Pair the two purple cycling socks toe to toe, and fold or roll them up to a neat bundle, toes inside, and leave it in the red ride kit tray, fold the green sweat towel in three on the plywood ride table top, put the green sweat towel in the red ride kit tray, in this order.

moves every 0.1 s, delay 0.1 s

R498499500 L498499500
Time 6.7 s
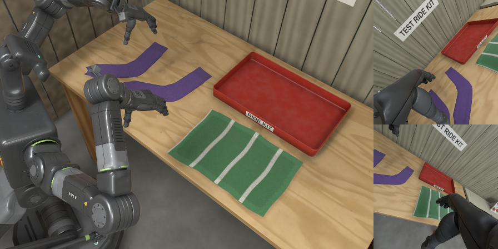C553 R464715424500600500584500554096t515488623i521606624m504606625r487607622l472604602e452706343 L454712513500600500416500445096t515512623i521394624m504394625r487393622l472396602e373695540

Lm500502500
Li498500500m500519499r500511501l500502501
Li496500500m500544485r500542494l502524507
Li495500500m502556462r502564467l506554496
Lm502542456r503552448l507562468
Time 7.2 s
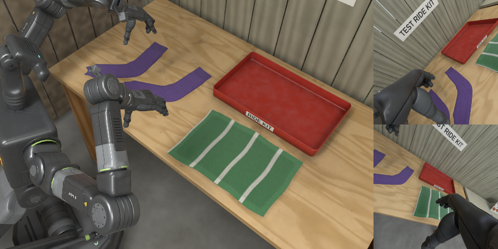C553 R463715423500600500584500554096t515488623i521606624m504606625r487607622l472604602e452706343 L454712513500600500416500445081t515512623i517394624m504438610r488436615l474421609e373695540

Li498500500m502519468r502525453l504539454
hold
Lm500501493l500499483
Lm500500495r500499497
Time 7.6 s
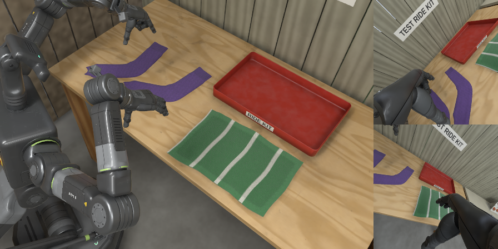C553 R463715423500600500584500554096t515488623i521606624m504606625r487607622l472604602e452706343 L454712513500600500416500445072t515512623i516395624m506457578r490461568l478461563e373695540

Rm500498500 Lr500500498l501501497
Ri498500500m500481499r500489501l500498501 Lr500499499l501500499
Ri496500500m500456485r500458494l502476507 Ll501500499
Ri495500500m502444462r502436467l506446496
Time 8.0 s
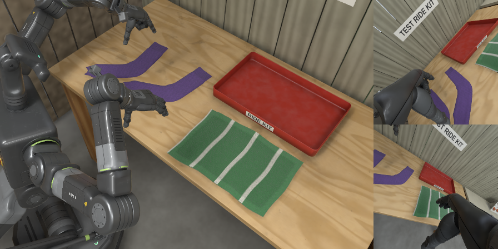C553 R463715423500600500584500554093t515488623i519606624m504585623r487591623l472598605e452706343 L454712513500600500416500445072t515512623i516395624m506456574r490460566l479461560e373695540

Rm502458456r503448447l507438468
Ri498500500m502481468r502475456l504461454
Rl502488462
Rm500498493
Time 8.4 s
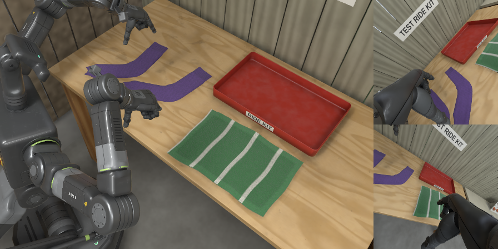C553 R463715423500600500584500554072t515488623i516605624m506544579r490539571l478539565e452706343 L454712513500600500416500445072t515512623i516395624m506456574r490460566l479461560e373695540

Rm500500495r500501495l501500494
Rr500500498l500500498 B501498503
Rr500500498 B502494510
Rr500500498 B505488520
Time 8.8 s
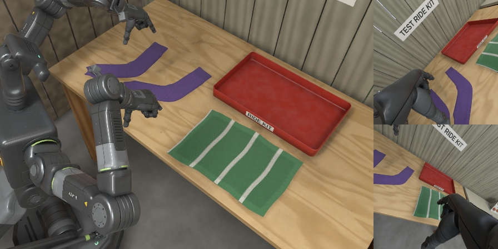C553 R464715425500600500583500555072t515488623i516605624m506544574r490539568l479539560e454706343 L454712514500600500417500444072t515512623i516395624m506456574r490460566l479461560e373695540

Rr500500498 B508482530
B510476539
Rr500501499 B512471548
B515467556
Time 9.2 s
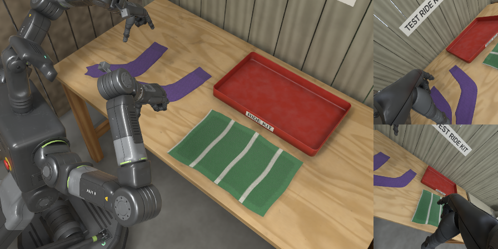C553 R472715432500600500577500564072t515488623i516605624m506544574r490540566l478539560e471706350 L452712519500600500424500436072t515512623i516395624m506456574r490460566l479461560e369695536

B518463563
B519459570
R500499501 B521456575
B522455578
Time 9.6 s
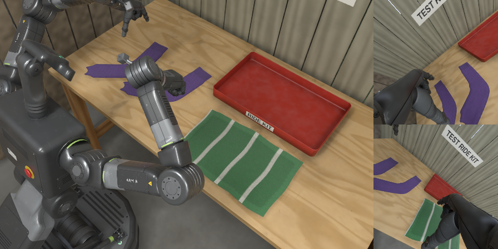C553 R485715448500600500562500578072t515488623i516605624m506544574r490540566l478539560e500706367 L448712529500600500438500421072t515512623i516395624m506456574r490460566l479461560e362695529

B523453581
B523453582
B523452582
B522453580
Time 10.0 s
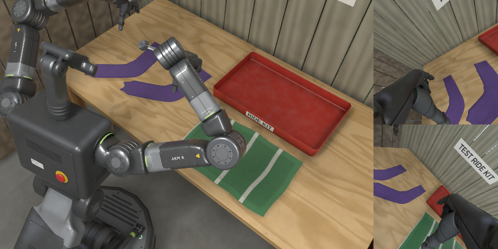C553 R496715470500600500541500591072t515488623i516605624m506544574r490540566l478539560e530706396 L440712540500600500459500409072t515512623i516395624m506456574r490460566l479461560e357695519

B521455577
B521457574
B519460569
B517463563
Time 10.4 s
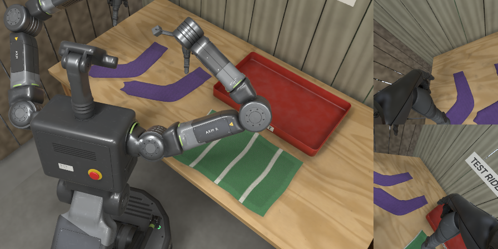C553 R501715492500600500520500598072t515488623i516605624m506544574r490540566l478539560e550706427 L431712547500600500480500402072t515512623i516395624m506456574r490460566l479461560e354695509

B515467556
B513472548
B510477539
B507482530
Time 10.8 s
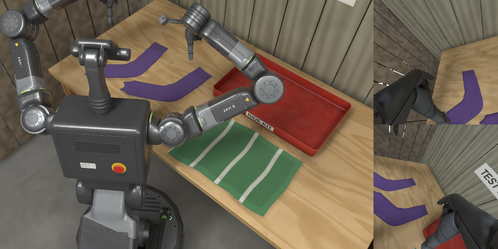C553 R501715505500600500507500600072t515488623i516605624m506544574r490540566l478539560e558706445 L424712551500600500493500400072t515512623i516395624m506456574r490460566l479461560e353695503

B505488520
B502495509
hold
L498499499
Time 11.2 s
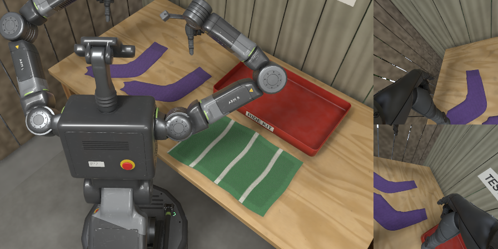C553 R501715510500600500502500600072t515488623i516605624m506544574r490540566l478539560e561706455 L422712552500600500498500400072t515512623i516395624m506456574r490460566l479461560e353695500

hold
hold
hold
R499499499 L499499499
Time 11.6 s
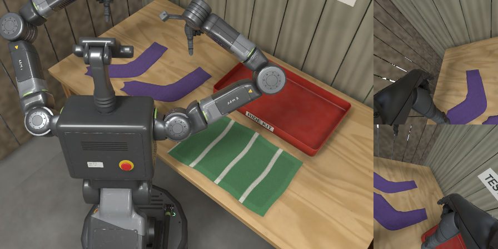C553 R501715510500600500502500600072t515488623i516605624m506544574r490540566l478539560e561706455 L422712552500600500498500400072t515512623i516395624m506456574r490460566l479461560e354695500

R496499498500500501500
R493500498499501503500
R491502498498501506500
R488503499496502509500
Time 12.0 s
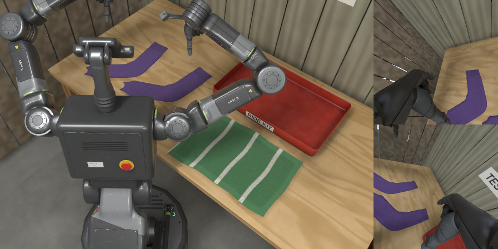C553 R499715510496600499503502600072t515488623i516605624m506544574r490540566l478539560e561706455 L421712552500600500498500400072t515512623i516395624m506456574r490460566l479461560e353695500

R485504498495503512500
R482504497494504514500
R479505496493504516500
R476504496491505518500
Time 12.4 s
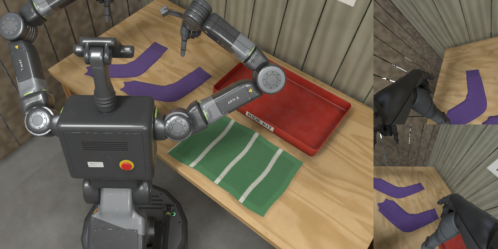C553 R492718509477597491506510599072t515488623i516605624m506544574r490540566l478539560e562708457 L422712552500600500498500400072t515512623i516395624m506456574r490460566l479461560e353695500

R474503495488507521500
R472502494486508523500
R471500493484510525500
R470497493481511526500
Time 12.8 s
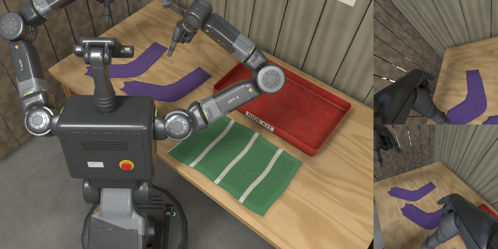C553 R480718506448583479510531595072t515488623i516605624m506544574r490540566l478539560e562710458 L422712552500600500498500400072t515512623i516395624m506456574r490460566l479461560e353695500

R470494493477512528500
R470491493474514529500e501512508
R471488494470515529500
R473485495466516529500
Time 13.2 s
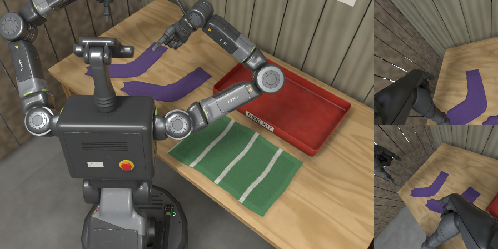C553 R467714504418547469508564576072t515488623i516605624m506544574r490540566l478539560e562714461 L422712552500600500498500400072t515512623i516395624m506456574r490460566l479461560e353695500

R475482498462517530500
R479479501459518529500
R483477505454518529500e502515505
R487476510450517528500e501517508
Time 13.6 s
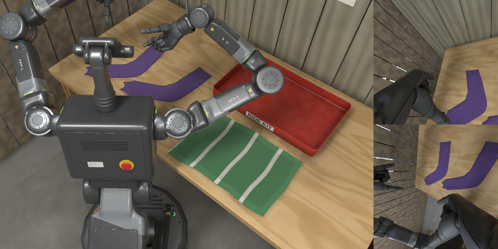C553 R458704505402494480488595530072t515488623i516605624m506544574r490540566l478539560e563718462 L422712552500600500498500400072t515512623i516395624m506456574r490460566l479461560e353695500

R491477515446516528500
R496478520443515527500
R501481524440514526500
R505484528437512526500e501517503
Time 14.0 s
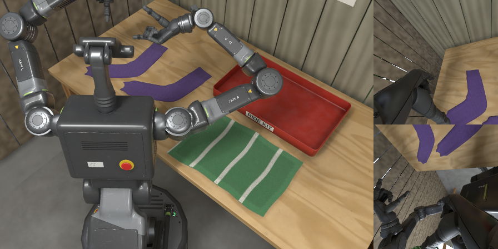C553 R457695514412458521453581465072t515488623i516605624m506544574r490540566l478539560e564724464 L422712552500600500498500400072t515512623i516395624m506456574r490460566l479461560e353695500

R509490532434509527500e502517502
R512496535433507527500e502517501
R514502536431505528500e502517500
R516507537430503529500e501518501
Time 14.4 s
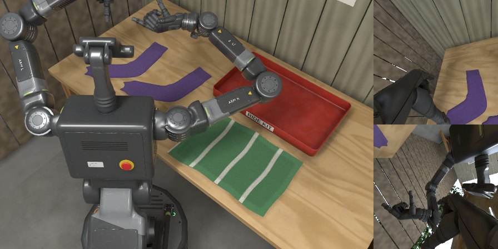C553 R463693530431470566430503429072t515488623i516605624m506544574r490540566l478539560e564730465 L422712552500600500498500400072t515512623i516395624m506456574r490460566l479461560e353695500

R518514539429501531500e501518501
R521520542429502534500
R525528547428505536500
R528534548433510534500
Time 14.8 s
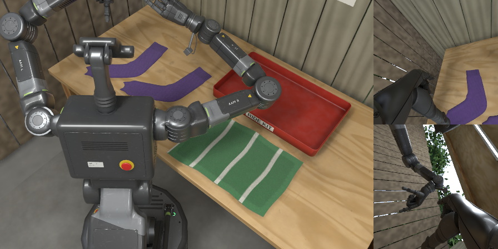C553 R471703547437515576448419473072t515488623i516605624m506544574r490540566l478539560e565736464 L422712552500600500498500400072t515512623i516395624m506456574r490460566l479461560e353695500

R529540546443516527500
R528542539455520516500
R528542532464521507500
R528541524470521499500e499503502
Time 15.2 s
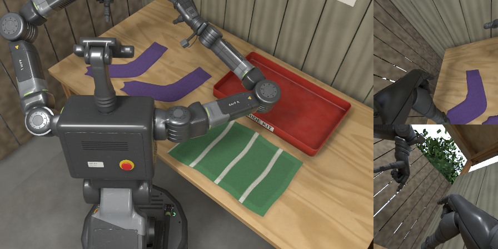C553 R483721564446549569475413542072t515488623i516605624m506544574r490540566l478539560e565739464 L422712552500600500498500400072t515512623i516395624m506456574r490460566l479461560e353695500

R530541516473520493500e499502502
R531539509476518488500e499501502
R533537503478515484500e499500502
R533533497479512482500e498499504
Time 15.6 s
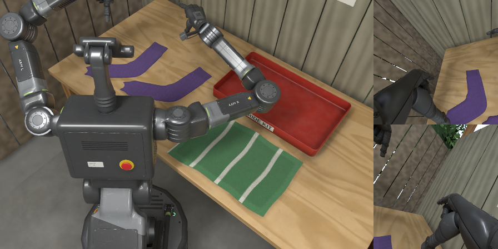C553 R497738568470576558480436574072t515488623i516605624m506544574r490540566l478539560e565740465 L422712552500600500498500400072t515512623i516395624m506456574r490460566l479461560e353695500

R531531490479510481500e499498503
R529527485479507482500e499498503
R527525480479505483500e499498502
R525521477479503484500e500499501
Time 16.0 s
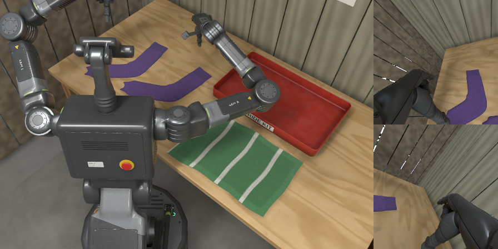C553 R510751563496593535477465591072t515488623i516605624m506544574r490540566l478539560e564739465 L421712552500600500498500400072t515512623i516395624m506456574r490460566l479461560e353695500

R523519474479500484500e499499503
R520516472479496486500e499499503
R516513471479492489500e498500504
R509507473482488494500e499501502
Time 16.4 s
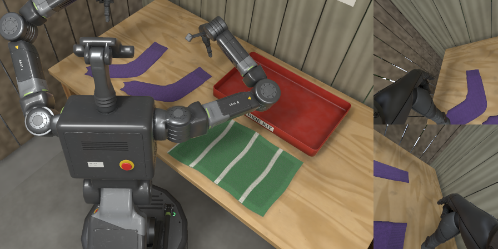C553 R519758551513599508469496595072t515488623i516605624m506544574r490540566l478539560e564739465 L421712552500600500498500400072t515512623i516395624m506456574r490460566l479461560e353695500

R502502479487484498500e499502502
R497498486491483502500
R495495492495484505500
R494494495498486506500
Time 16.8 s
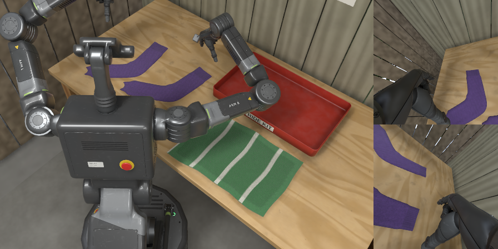C553 R520759545513599497451509587072t515488623i516605624m506544574r490540566l478539560e564739465 L422712552500600500498500400072t515512623i516395624m506456574r490460566l479461560e353695500

R494493497500488507500
R494493498501489506500
R495493499501491506500
R495494499501493504500
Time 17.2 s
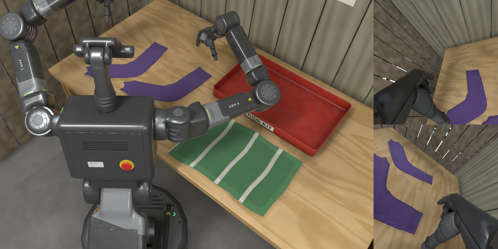C553 R517757544503600499436503577072t515488623i516605624m506544574r490540566l478539560e564740465 L422712552500600500498500400072t515512623i516395624m506456574r490460566l479461560e353695500

R496495499501496503500
R497497499501497502500
hold
hold
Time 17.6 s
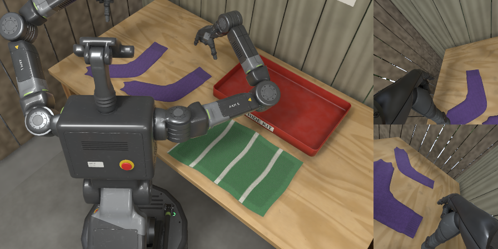C553 R516756544500600500432500574072t515488623i516605624m506544574r490540566l478539560e564740465 L422712552500600500498500400072t515512623i516395624m506456574r490460566l479461560e353695500

R499498499
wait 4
R499498498
R498497498
hold
hold
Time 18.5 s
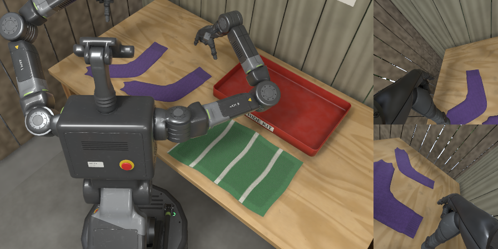C553 R516755544500600500432500574072t515488623i516605624m506544574r490540566l478539560e564740465 L422712552500600500498500400072t515512623i516395624m506456574r490460566l479461560e353695500

hold
R499501499t500503501i500498501 L500508494500501500500t500497501i500502501
R499504499t500508501i499492501 L502518489500502500500t500492501i500508501
R499507499t500511501i500489501 L504531483500504500500t500489501i500511501
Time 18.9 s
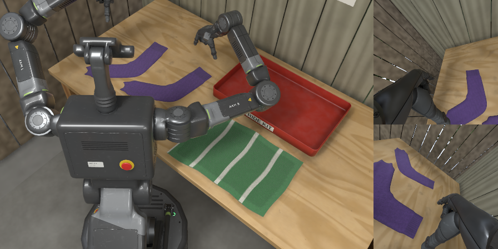C553 R516756544500600500432500574070t515489623i516604624m506544574r490540566l478539560e564740465 L422714551500600500498500400070t515511623i516396624m506456574r490460566l479461560e352697501

R499509499t500511501i500488501 L505538479500505500500t500489501i500512501
R499510499t500512500i500487500 L506545476500505500500t500488500i500513500e486518504
R499511499t500512500i500487500 L507547474500505499500t500488500i500513500e488518504
R499512498t500511500i500488500 L508548473500506499500t500489500i500512500e489518504
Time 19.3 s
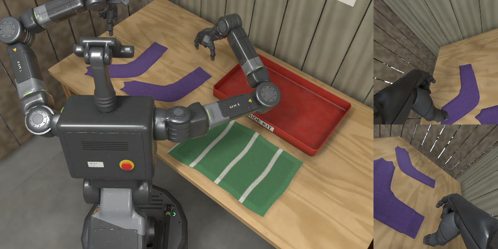C553 R516760544500600500432500573047t515504625i515588625m506544574r490540566l478539560e565742464 L424730543500600500491500400047t515496625i516412625m506456574r490460566l479461560e347704502

R499512498t500511500i500488500 L508548474500506500500t500489500i500512500
R499511499t500511500i500489500 L507548474500506500500t500489500i500512500
R499511499t500509500i500495500 L507549474500506500500t500491500i500505500
R499511499t500498500 L507549474500506500500t500491500i500505500
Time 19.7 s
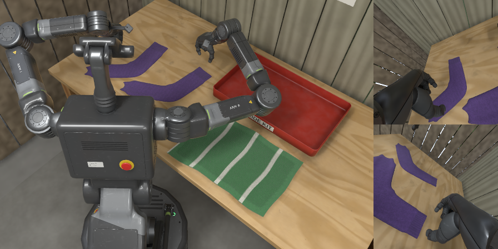C553 R516765543500600500432500574027t515517625i515574625m506544574r490540566l478539560e565743462 L428749533500600501483501401026t515483625i516427625m506456574r490460566l479461560e344712505

R499512499t500506499i500490499m500500499r500500499l501500499 L507547475500505500500t500499499i500504499
R499514499t500501500i500498500m501500500r500499500l501500500 L507544477499505500500t501490498i501515497m500500498r500500498l500500498e504520508
R499516499t500505500m500500501r500500501 L505539483499504499500t500498500i499501500m501500500r501500500l500500499e504517506
R499517499m500500501r500500501 L502531490t500491499i500506499m500500499r500500499
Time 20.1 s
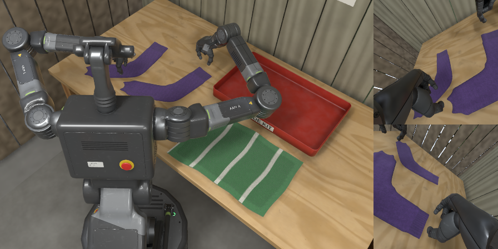C553 R516771543500600500432500574020t515521624i515569625m506544574r490540566l479539559e566744461 L431768524500600500476500403014t516475624i516436624m506456573r490460565l479461559e346719508

R499516499 L500523495500501500500t499502501i499494502m500500501r500500501l500500501
R499510499 L499512498
Lm500500501
hold
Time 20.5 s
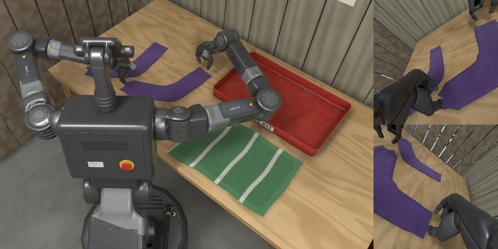C553 R516776543500600500432500574020t515522625i516571625m506544575r490540566l479539560e566745460 L431776522500600500475500403016t515475624i515432626m506457574r490460566l478461559e346723509

hold
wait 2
L498498499
hold
hold
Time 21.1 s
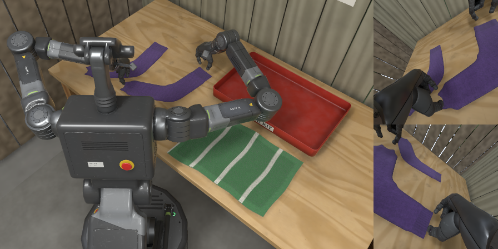C553 R516776543500600500432500574020t515522625i516571625m506544575r490540566l479539560e566745460 L431776522500600500475500403017t515476624i515431626m506457574r490460566l478461560e346723508

hold
R497508500 L499508499
R495516502 L499517498
R495523501500499501500 L499523498
R496521501 L500522498
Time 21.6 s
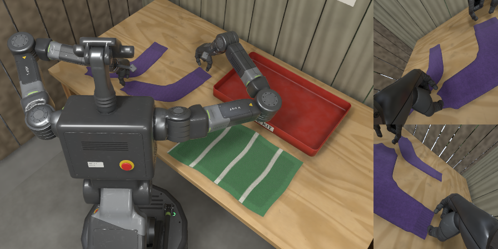C553 R515781544500600500432500573020t515522625i516571625m506544575r490540566l479539560e566747460 L431780522500600500475500403017t515476624i515431626m506457574r490460566l478461560e346726509

R498518500 L500520498
R499513499 L500515498
R499507499 L499508499
L498506499500499500500i500499500
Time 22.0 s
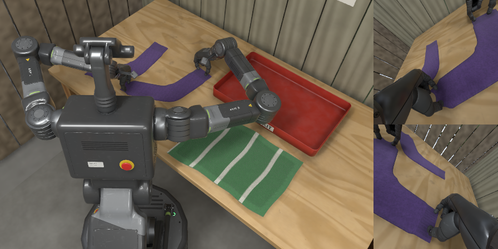C553 R514786544499600500432499573020t515522624i516571625m506544575r490540566l479539560e566748459 L431786522500600501475501403017t514476624i515431626m506457574r490460566l478461560e346730510

hold
R500507500500500500500i499500500
Lt501500500
hold
hold
